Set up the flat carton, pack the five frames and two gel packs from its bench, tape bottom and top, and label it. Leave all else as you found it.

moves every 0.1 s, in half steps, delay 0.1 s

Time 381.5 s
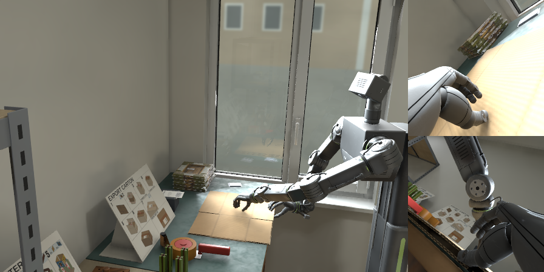C515 R592716696417546469457411484032t517515605i518559605m503559605r490560602l477562592e665671766 L554717708475594524569535436020t512475604i518443605m503442606r490442602l477440592e618654625

Lt501514501
Rt492507499 Lt501515502
R496496502t492507499 Lt501515502
Rt492507498 Lt501516502
Rt492507498
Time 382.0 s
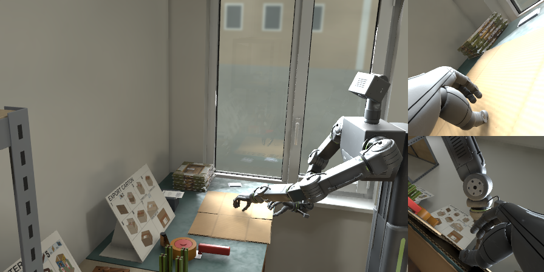C515 R592715696417546469457411484029t515518605i518559605m503559605r490560602l477562592e665670766 L554717708474594524569535436021t512476604i518443605m503442606r490442602l477440592e618654625

Rt492507498 Lt502517501
Rt492506499
R500500500 Lt502517501
R506500496 Lt501517502
R516500492
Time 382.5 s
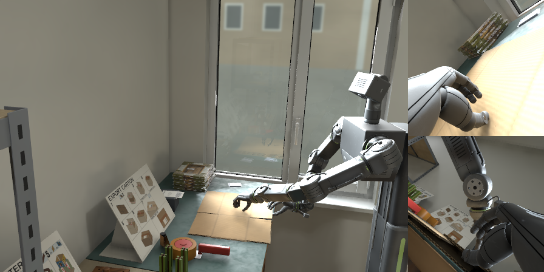C515 R592715696417546469457411484027t511520604i518559605m503559605r490560602l477562592e665670766 L554717708475594524569535436023t513478604i518443605m503442606r490442602l477440592e618654625

R524502488
R530502484 Lt501517501
R534502480t501500500
R532502482t505496501
R526502484t506495501
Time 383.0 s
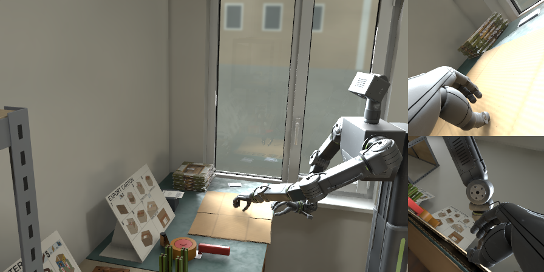C515 R597716694416545469457411484024t508523604i518559605m503559605r490560602l477562592e668672766 L554717708475594524569535436024t513479604i518443605m503442606r490442602l477440592e618654625

R518502490 Lt500517501
hold
hold
hold
hold
R496500500
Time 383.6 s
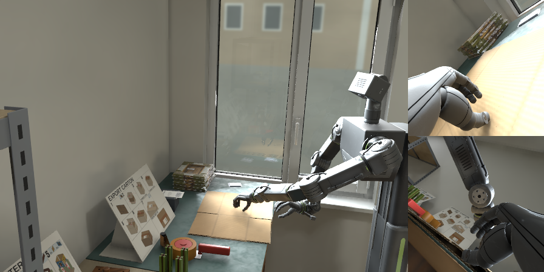C515 R599716693416545469457411484028t512519604i518559605m503559605r490560602l477562592e668672765 L554717708475594524569535436024t513479604i518443605m503442606r490442602l477440592e618654625

R490502504500498500500
R480504508
R476506512500496500500
R472506512500496500500
R472504512
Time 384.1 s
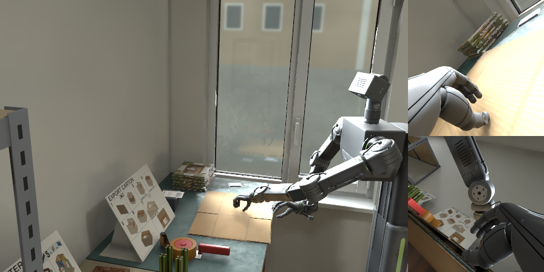C515 R596717694417545468458411484028t512519604i518559605m503559605r490560602l477562592e667671765 L554717708475594524569535436024t513479604i518443605m503442606r490442602l477440592e618654625

R474502510
R474500508
R474498506 Lt499516501
R476498504
R480494506
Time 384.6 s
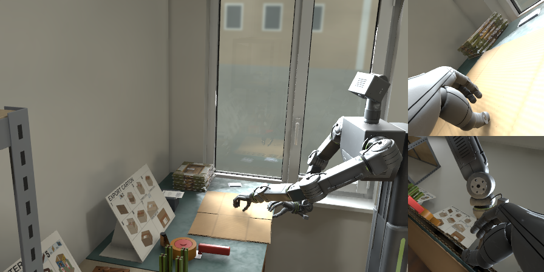C515 R591717696417545467458411483028t513519604i518559605m503559605r490560602l477562592e664671765 L554717708475594524569535436024t513479604i518443605m503442606r490442602l477440592e618654625

R484490510
R490490512
R496490512
Rt499502500
R500496504
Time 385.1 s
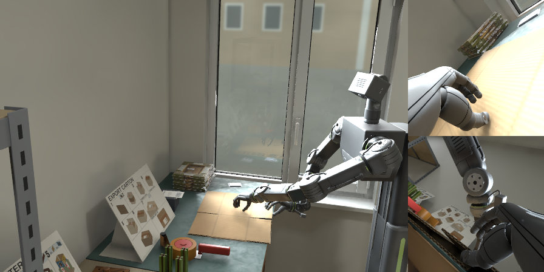C515 R589716698417545467458411483030t513517605i518559605m503559605r490560602l477562592e664670766 L554717708475594524569535436024t513479604i518443605m503442606r490442602l477440592e618654625

Rt498503500
Rt498504500
hold
Rt498505499
R500498502t499504499i500498500m500498500r500497500l500498500
R502498514500498502500t499502499i500495500m500495500r500495500l500495500
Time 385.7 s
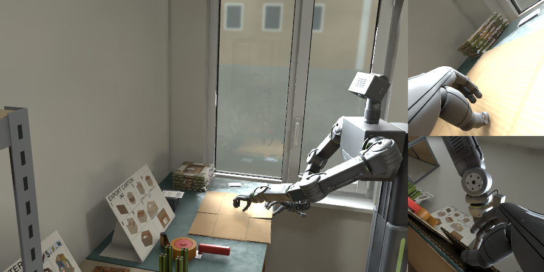C515 R589716698417545467458411483028t513518605i518559605m503559605r490560602l477561592e664670767 L554717708475594524569535436024t513479604i518443605m503442606r490442602l477440592e618654625

R504498532498498504500t500501500r500495500
R508496554498500506500i500495500m500495500r500495500l500495500
R510496568498500508500i500495500m500495500r500495500l500495500
R510496578498500508500i500495500m500495500r500495500l500495500 Lt500516500
R508496580498500508500i500495500m500495500r500495500l500494500
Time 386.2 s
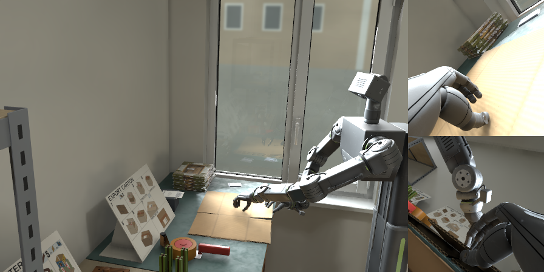C515 R590715708416542466461409484022t514517605i518551605m503552605r490552602l477554592e665666771 L554717708475594524569535436024t513479604i518443605m503442606r490442602l477440592e618654625

R504498570t498502499i500495500m500495500r500495500l500494500
R500498554i500495500m500495500r500494500l500494500
R498500534i500495500m500495500r500494500l500494500
R500498516500500500500i500494500m500495500r500495500 Lt500514502
R500498506t499507499i500498499m500500499r500495500l501496500
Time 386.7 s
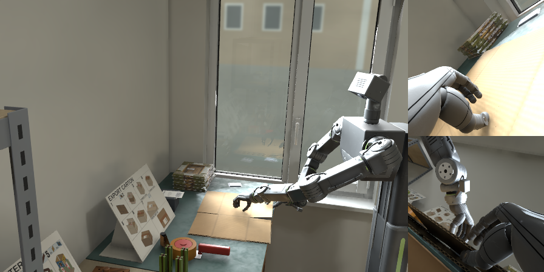C515 R590715718415540466463408485015t514517604i518544606m503544605r490544603l476545592e666663774 L554717708475594524569535436024t513479603i518443605m503442606r490442602l477440592e618654625

R500496502500500498500t500517496i499494496m500499498
R496488502498500490500t501528491i499490494m500496497
R492478502496500480500t502533487i499487493m500494497
R486466502494500468500i499491495 Lt499514502
R482458504492500462500t502527488i499487494m501495498r500498500l500497500
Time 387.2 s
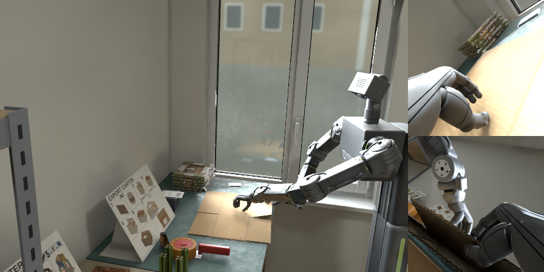C515 R589714719418546465455411487000t515528603i517539603m503539602r490540603l477543592e666660777 L554717708475594524569535436024t513479604i518443605m503442606r490442602l477440592e618654625

R478456504492500458500t502527488i498485494m501495499
R476458502490500458500t501527487i497485493 L502506496t500514502
R476462502492498462500 L502500496
R478468502494498470500t501529486 L504490498500498500500
R490484498498498488500 L506464498
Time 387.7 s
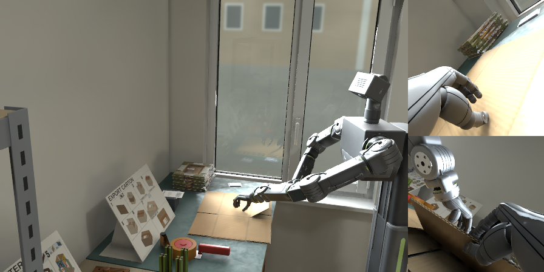C515 R585707720433564462434426491000t515527603i517538604m505537603r490539603l477540592e666650784 L554716708475594524569535436024t512479605i518443605m503442606r490442602l477440592e618654625

R506498496500500504500 L512438496500496502500t501513500
R520508494504500516500 L530426488502492506500
R528514492504500518500 L552428478506488510500t501502499
R530510492504500516500 L576444464510486516500t500491499e524542416
R528508492 L594460452512484522500t500488499e544560412
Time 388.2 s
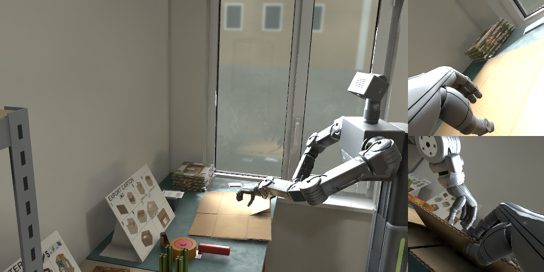C515 R587708720429560463439421490000t515528603i518538604m505539603r489539603l477540592e667652783 L560705706470592524571538441035t513489605i518443605m503442606r490442602l477440592e618655614

R526504492 L606470444514482526500e560570416
R526502492502498502500t502528487i498484491m499495497 L612476442514480528500e572572422
R526502492 L616478442516480528500
R526502494502500502500 L616480442516480528500
R526502494 L616480442516480528500e586558444
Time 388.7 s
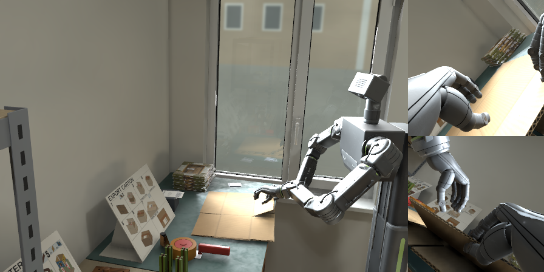C515 R592709718427558463441420490000t515528603i517539604m502538603r489539603l477540592e669653783 L580700696451583526569556453025t513480604i518443605m503442606r490442602l477440592e631669599

R526502494500500502500 L616482442514480528500e584550452
R524502494500500502500 L614490448514480528500e584546462
R522502494 L610502456516478530500
R518500494502500502500 L600520474518478532500e604556504
R514500496 L592538492520474536500e620562529
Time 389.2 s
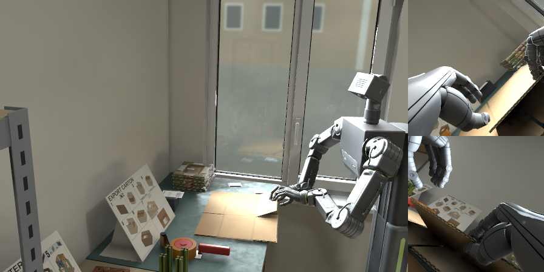C515 R596709718426557463443419490000t515528603i517539604m503538603r489539603l477540592e670653783 L601699687433569526562572469025t513480604i518443605m503442606r490442602l477440592e648679592

L582562516520472540500e632564565
L574582532520472542500e632556597
L556594540518476538500e612542616
Rt501527487i498483490m502496498 L536598538514480532500e585524620
R502498498 L512586528510488520500e554510602
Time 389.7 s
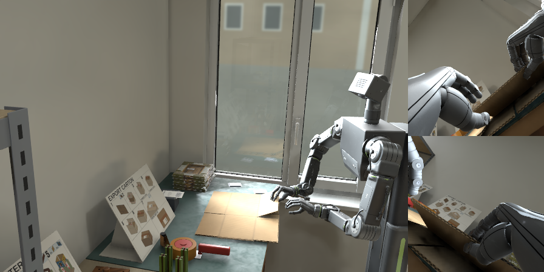C515 R597710718426557464443419489000t515528603i517539604m503538603r489539603l477540592e671653783 L612713692413546519545589489025t513480604i518443605m503442606r490442602l477440592e671689609

L496570518e532502576
L492546508e516500544
hold
L498510498
hold
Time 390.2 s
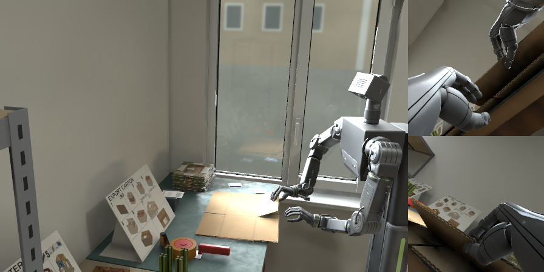C515 R597709717426557464443419489000t515528604i517538604m505538603r489539603l477540592e671653783 L611722694411542518541591492025t513480604i518443605m503442606r490442602l477440592e675689619

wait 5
R504498498
hold
hold
L490500500e502498506
L476502500500502500500e500498510
L460502502e490498514
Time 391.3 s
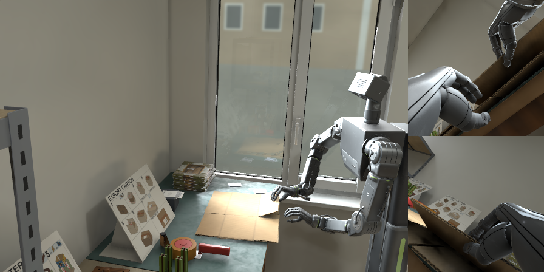C515 R597709717426557464443419489000t515528604i517538604m505539603r489539603l477540592e671653783 L609722694411542518541591492025t513480604i518443605m503442606r490442602l477440592e675689620

L450502504500504500500
Rt502527488i498483490m499495497 L448502506
R500496496 L448502508e454490518
R500486496 L458506506500500500500e454490520
R498474492500500498500 L468508506e460490520
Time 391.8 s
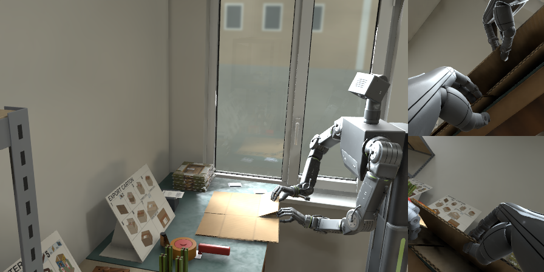C515 R597709717426557464443419489000t515527604i517538604m505538603r489539603l477540592e671653783 L600723695411542520541591491025t513480604i518442605m503442606r490442602l477440592e668688623

R496458490500502498500 L482510504e474492518
R494446486 L492510500
R496438484
R498434482e492470514 L500504498
R498434480 L500502494500504500500
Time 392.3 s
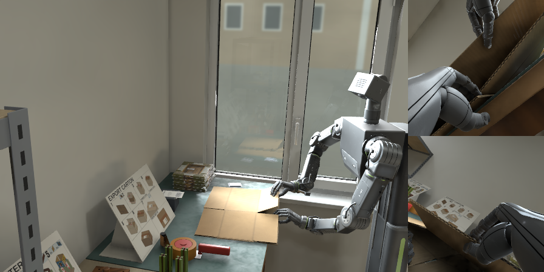C515 R596700715426557465442419490000t515527604i517538604m505538603r489539603l477540592e671649785 L597725696411542519541591491025t513480604i518442605m503442606r490442602l477440592e665687625

R498434480 L498500486500508500500m500501499
R498436476 L494500472500518500500
R496436472 L490498458500526500500
R496438468500500502500 L486498446500534500500
R498440468 L484498438500538500500i500502500
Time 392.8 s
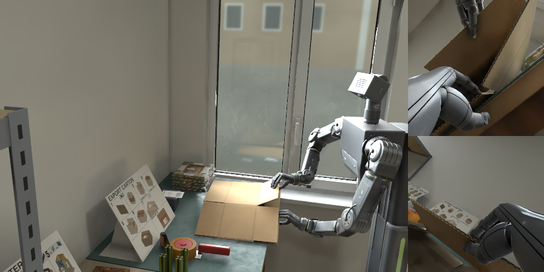C515 R595688711426557465442419490000t515527604i517538604m505538603r489539603l477540592e670645787 L596725691414542530540591486025t513479604i518441605m504442605r490442602l477440592e662687615

R498448472 L486498442500536500500
R500458478 L488498452500530500500m500502500
R500472486 L494500468
L498500482500510500500
Rt502527487i498482489 Li500503500
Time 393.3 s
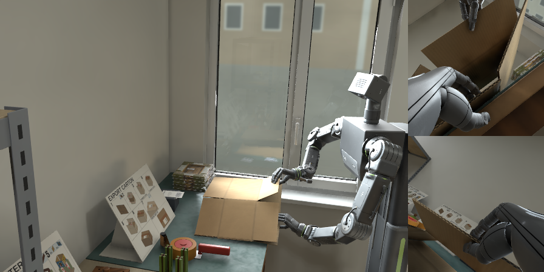C515 R594681707426557465443419490000t516528604i517538604m505537603r489539603l477540592e669644787 L594724684421542544537591480026t513479604i518441606m504441605r490442602l477440592e657685601

R504494498
Lm499503500
Li499503499
Lt500498500i499504499m500501500r500503500l500503500
Lt500496500i500503499r500505500l500505500
R504496498500500502500 Lt500496500i500502499m500500499r500505500l500505500
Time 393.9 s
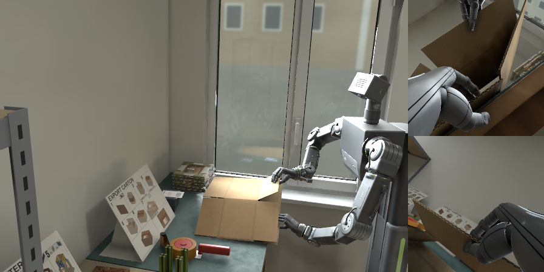C515 R594680707426557465443419490000t516527604i517538604m505537603r489539603l477540592e669644787 L594724684421542545536591479023t513478604i518443606m503442606r490444602l477442592e657684601

Lt500496500i500501500r500500499l500505500
R504494496 L500498498t500496500r500499499l500505500
R502494496502500502500 Li499500500l500505500
R504494494 Lt499496500i500500499l500505500
L502498498t499496500m500499500l500506500
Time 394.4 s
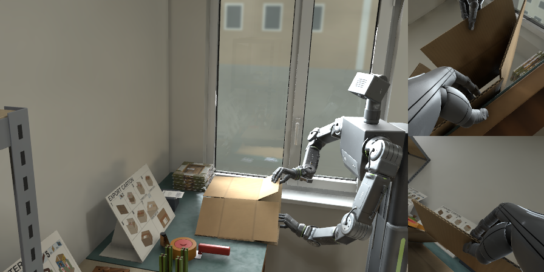C515 R594680706425556465444418490000t516527604i517538604m505537603r489539603l477540592e669645787 L594724684421542545536591479018t513473604i517442605m503442605r489443602l476450592e657684601

R504494492500500502500 L502498498i500501500l500501500
R500484482500500504500 L502496498t500496500i500499500r500499500
R498470466500500506500 Lt500496500
R492450442502500506500 Lt500496500i500499500
R488436418502498508500 Lt500496500
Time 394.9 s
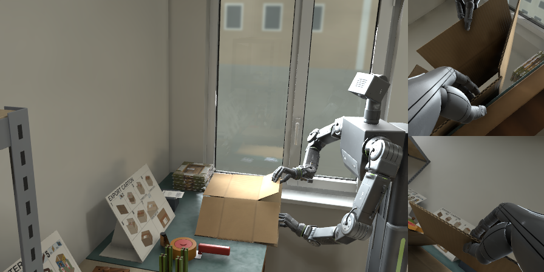C515 R594676702423554465446417490000t515527604i517538604m505538603r489539603l477540592e667647785 L594724684421542545536591479014t512467604i518440605m503440605r489442602l476450592e657684600

R484432398502498508500e446562446 Lt500496500i500499500
R482436384502498510500e434574430 Lt501494498i500504500m501502500l501494500
R481448376502500510500e428580412
R481460372502500510500e428582398 Lt501495498i500506500m500503500l501496499
R479474368502498512500e432576386 Li500504499
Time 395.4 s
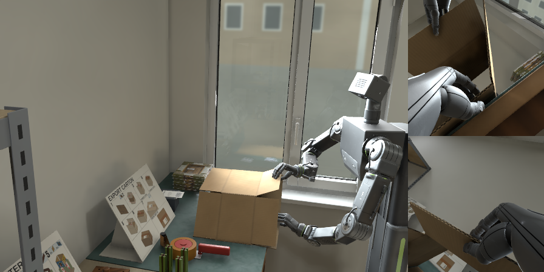C515 R590665681420550466451414489000t515527604i517538604m505538603r489539603l477540592e656661772 L594724683421542545536591479006t513460603i517442606m504442605r489442602l477445592e657684600

R479486366504498512500e435570378 Li500504499l500501500
R477500366504498512500e443562374 Lt500496499i500504499m500502500
R477512366504498510500e451552372 Lt500494498i500504499m500502499r500501500
R477526370502500510500e461544374 Lt501493497i500504499m500502499l500501500
R479538372502498508500e469534376 Lt501492496i500505499m500503499l500501500
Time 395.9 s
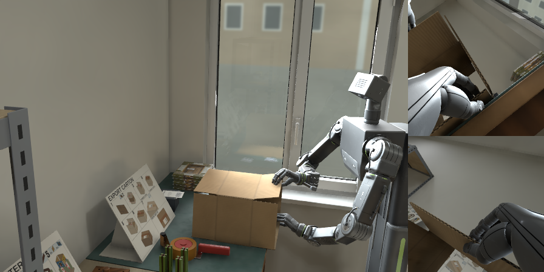C515 R585665656416543467459410487000t515527604i517538604m506539603r489539603l477540592e645674748 L594724683421542545536591479003t513459603i517444605m503444605r489443602l477446592e657684600

R479548376502498508500t502526488m499493497e475528380 Lt501491496i500505499r500501500
R479558382502498506500m499492496r501495497e482520386 Lt501491496i500506499
R482564392502498504500i498481488m499493496e488514392 Lt502489495r500501500
R484566400502498504500m501496498e492508398 Lt502488494i500506498m500502499r500501500
R486566414502500502500e496504408 Lt502486493i500506498m500503499r500502500l500501500
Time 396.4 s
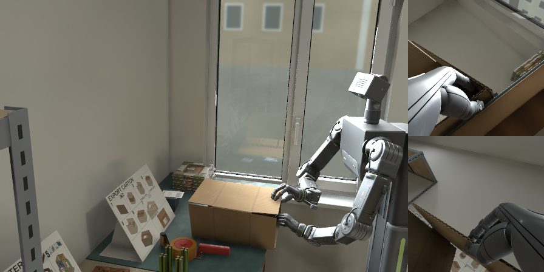C515 R581674632413538467465407486000t515528604i517539604m502540604r489539602l477540592e641678725 L594724683421542545537591479001t514459603i518446605m503445604r489444602l477446592e657684601

R490558432502500500500 Lt502485493i500507498
R498532476502500498500 Lt501484492r500502500
R508500522 Li500508497r500502500
R516472566i498480488m502495497r502496498 Lt501483491i499510497m501504499
R522454598 Lt501482490r500502499
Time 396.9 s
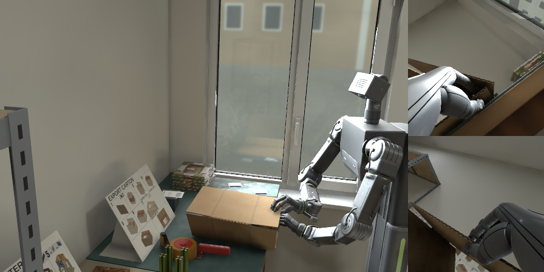C515 R581678627413536467467407485000t515528604i517539604m503541604r489539602l477540592e642678720 L594724683421542545536591480000t514458602i518446605m503445604r489446602l477447592e657684601

R526450616t502525489m501494497e513492618 Lt501481489i499510497r500503499
R529450624500500498500t501525489i498479487m500492495r501497498e515484626 Lt501480488i500511496m500505498
R531456628e521476628 Lt502479487
R529462626e527470626 Lt502478487i500512496
R526470612m500493496r500498499e528468610 Lt502477486
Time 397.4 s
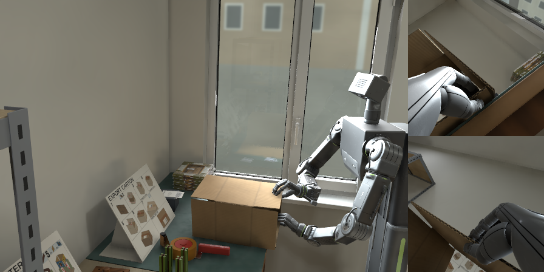C515 R585669650413536467467407485000t515528604i517539604m504539603r490539602l477540592e644675743 L594724683421542545536591479000t514458602i518446605m504446604r489447602l477447592e657684601

R522478590 Li499513496m500506499
R516486558m500495497r499500500 Lt503476484i499514495m500506498r501503499
R510492532t502526488m501498499r500498499
hold
hold
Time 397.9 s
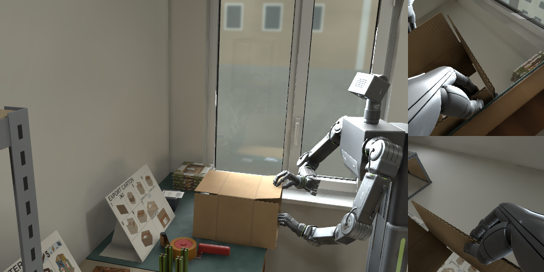C515 R588666662413537467466407485000t515528604i517538604m503538603r490537601l477540592e648672754 L594724683421542545536591479000t514458602i518446605m503446604r490447601l477447592e657684600

hold
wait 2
Rt501526488i498480487m501497498
hold
L502500500
Rm500496497
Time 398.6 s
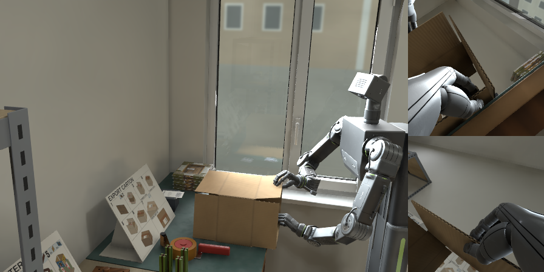C515 R588666662413537467466407485000t515527604i517538604m504538603r490536601l477540592e648672755 L594724683421542545536591479000t514458602i518446605m503446604r490447601l477447592e657684600

hold
hold
R502496500m500497499 L502496500
R502486500e498486500 L502486500e500486502
R502470500e498470500 L500470500e500470502
R502452500m501499499r501498499e498454500 L500454500e500454500
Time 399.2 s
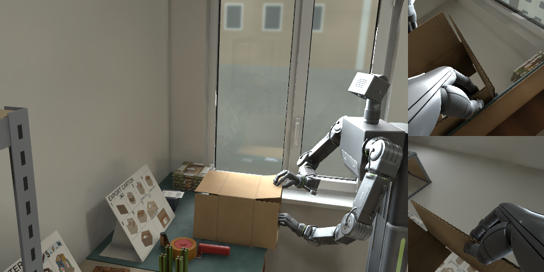C515 R588665662413537467466407485000t515527604i517538604m503538603r490536601l477540592e648670755 L594723683421542545536591479000t514458602i518446605m503446604r490447601l477447592e657683600

R504438498e498446500 L502438500e500446496
R504430498e498442500 L502430500t502475484e500442492
R504432498m500496498r500499500e498442500 L502432500e498440494
R504436500e498442500 L500438498e498442498
R504440500e500442500 L500442498e498442500
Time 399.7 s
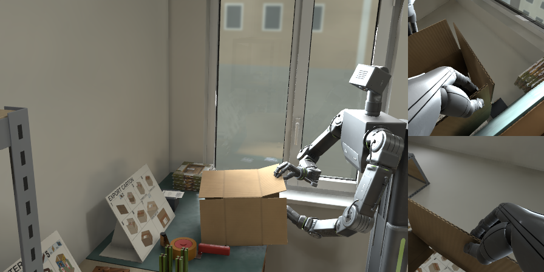C515 R588653662413537467466407485000t514527604i517538604m503538603r490537601l477540592e647659755 L594711684421542545536591479000t515457602i517445605m503446604r490449601l477447592e657672600

R504442500m501498499r500497498e500442500 L500444500e498442502
R504440500e500442500 L502442500e498442500
R504440500e500442500 L502442500e498442500
R504440500e500442500 L502440500e498442500
R502442500m501497498r501498499e500442500 L500442500t500476484i500516494e498442500
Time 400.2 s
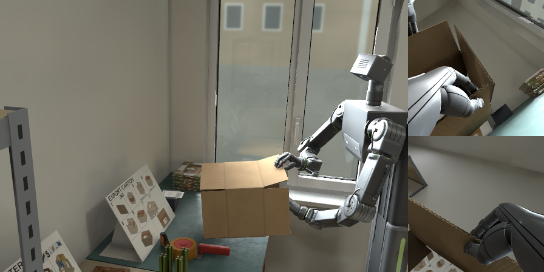C515 R588642662413537467466407485000t514527604i517538604m503538603r489537601l477540592e647648755 L594700683421542545536591480000t515457602i517445605m503446604r490449601l477447592e657661600

R504446500e500444498 L500448500e498442504
R504458500e502448498 L500458500e498446510
R504472498m500495497e502464498 L502474500e498462508
hold
L502494500
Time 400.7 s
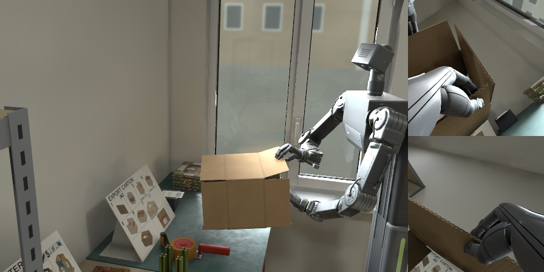C515 R588634662413537467466407485000t514527604i517538603m505538603r490537601l477540592e648639755 L594692683421542545536591480000t515457602i518445605m503446604r490449601l477447592e657652601

Rm499494495
hold
hold
R482486504498502490500m500498499 L504480496498502490500
R456474508496504480500m501499500 L508460492494504480500
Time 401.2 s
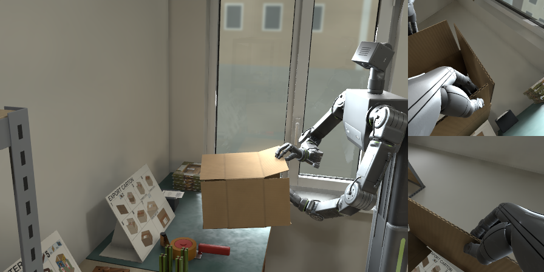C515 R588633662413537467466407485000t514527604i517537603m503537602r490537601l477540592e647639755 L594691683421542545536591480000t515457602i518445605m503446604r490449601l477447592e657652600

R424458514492506466500 L512432486490506466500
R402446516490506458500e436460494 L512412482488506456500
R388440520488508452500t502526488i498480487m500496497e424446492 L510394482488508452500t499476484e518478418
R382438525486508450500e418436492 L506384484490510452500e490468428
R380440529486508450500e420430490 L498374490490512452500e448454440
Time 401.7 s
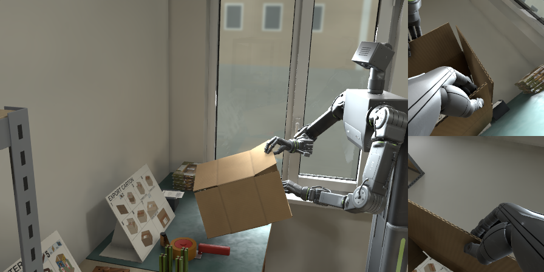C515 R571626665423555468444417492000t514527604i517538604m504538603r490537601l477540592e636631753 L595678680435563542558577473000t515457602i518445605m503447604r490449601l477447592e661648585

R378442531484508450500m500497499e424426490 L490372494488512452500e412442452
R376448535484508450500e428424490 L482372498486512452500e386428468
R376454537484506452500e434424486 L474376500484512452500e372416483
R378466539484506454500e442428482 L464382502484512454500
R380480541484508456500e448434478 L456390504482510454500t498477485i499517494m501504499r500501500
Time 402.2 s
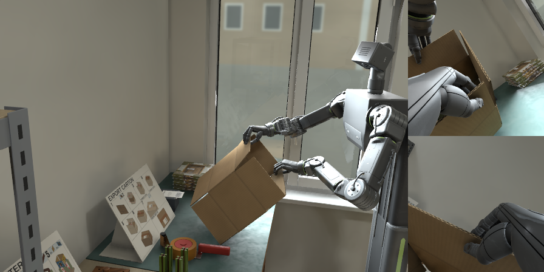C515 R547618671443575465420440502000t514528604i517538604m503538603r490537601l477540592e623617751 L592655679461583541577553464000t515456602i518444605m503447604r490449601l477447592e641636579

R384500542484508456500e454442472 L448404508482510456500
R386518542482508456500e458450464 L444418512482510456500
R390538544482508458500e460456456 L436432514484508456500
R392552544482508460500 L430444516484508456500
R398562544484508462500 L428452518486506458500
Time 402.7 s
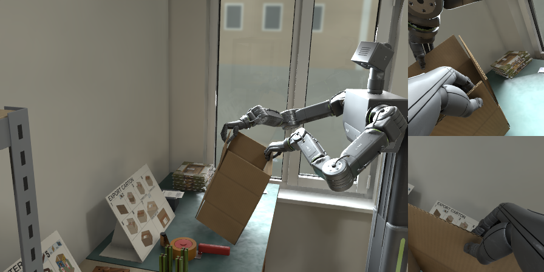C515 R524622678466585459406467511000t515528604i517538604m503538603r490536601l477540592e615608744 L581639680490594532586524455000t514455601i517444605m504446605r490450601l477447592e621618584

R406564542486508464500 L432460518486506462500
R428560534488506472500t501525489i498478486m501498499r500500501 L448476514490506472500t499479486i500518494m500505498r500502500
R452552524492504482500 L466492510494504480500
R476538512i498478486r501499499 L484506504
R492526504498502496500 L496512502r500504499
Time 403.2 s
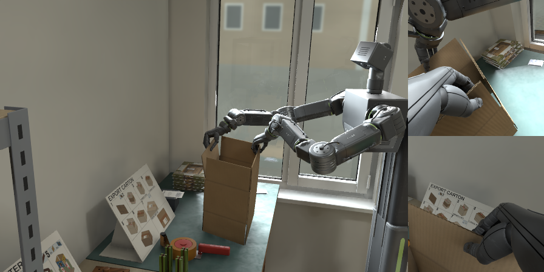C515 R509634684483586453402489516000t515528603i517539604m504538603r490536602l477540592e609603732 L570634683512596525587502451000t514455601i518444605m504446605r490449602l477447592e614609592

R500514502t500524489m500497498
hold
Rr499501500
L500502498
hold
